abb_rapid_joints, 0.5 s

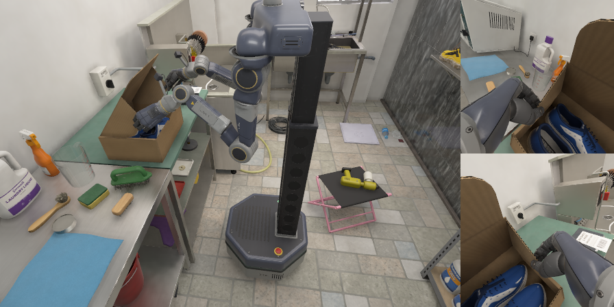R joints 22 11 -39 114 -25 -71 96, 544 -164 1076, 69 38 -62, 49 -87 1, 0, tips 16 41 124, 18 57 126, 4 54 125, -12 51 120, -28 51 109. L joints -9 9 -8 114 -29 -70 93, 541 151 1074, 68 -37 -63, -49 -87 -1, 0, tips 17 -40 123, 17 -55 125, 4 -52 125, -12 -52 120, -27 -51 110. Torso joints 691. Base. Camera 12 962 1616, 15 -76 -64, -99 -15 -5
T_ROB_R: MoveAbsJ [22.1,10.8,-39.2,114.4,-24.6,-70.7,95.8], vmax, fine, tool0;
T_ROB_R: g_MoveTo 0.0;
T_ROB_R: Set_thumb [15.5,41.2,123.5];
T_ROB_R: Set_index [18.1,56.8,125.9];
T_ROB_R: Set_middle [4.1,53.9,125.1];
T_ROB_R: Set_ring [-11.8,51.0,120.0];
T_ROB_R: Set_little [-27.5,51.0,109.2];
T_ROB_L: MoveAbsJ [-9.3,8.9,-7.9,114.0,-28.8,-70.0,93.0], vmax, fine, tool0;
T_ROB_L: g_MoveTo 0.0;
T_ROB_L: Set_thumb [16.7,-40.1,123.5];
T_ROB_L: Set_index [17.0,-54.9,125.1];
T_ROB_L: Set_middle [3.7,-52.2,124.9];
T_ROB_L: Set_ring [-11.7,-51.6,120.2];
T_ROB_L: Set_little [-27.2,-51.1,109.6];
Set_torso [691.2];
Set_base [0.0,0.0,0.0];

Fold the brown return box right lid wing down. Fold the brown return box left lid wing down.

T_ROB_R: MoveAbsJ [24.1,3.3,-38.4,113.2,-26.2,-61.7,94.3], vmax, fine, tool0;
T_ROB_R: Set_thumb [14.5,65.6,111.5];
T_ROB_R: Set_index [19.3,37.8,117.6];
T_ROB_R: Set_middle [4.5,48.3,122.5];
T_ROB_R: Set_ring [-11.7,50.9,119.9];
T_ROB_R: Set_little [-27.6,51.8,109.2];
T_ROB_L: MoveAbsJ [-8.6,2.8,-7.5,113.0,-29.3,-62.3,95.7], vmax, fine, tool0;
T_ROB_L: Set_thumb [13.4,-64.7,111.6];
T_ROB_L: Set_index [19.6,-34.9,115.3];
T_ROB_L: Set_middle [4.7,-46.0,121.3];
T_ROB_L: Set_ring [-11.9,-50.9,119.3];
T_ROB_L: Set_little [-27.1,-51.1,109.6];
Set_base [0.1,-0.1,0.0];
